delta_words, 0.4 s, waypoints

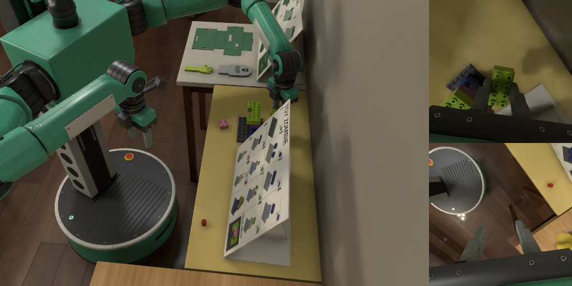R -206 782 703, 1 100 1, 80 0 -61, 51. L 228 954 986, 0 100 -1, 54 -1 -84, 31. Camera 1061, 0 75 66, 100 0 0

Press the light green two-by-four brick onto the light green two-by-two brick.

R right 0 L left 30 up 29 away 3 ccw 17 close 30
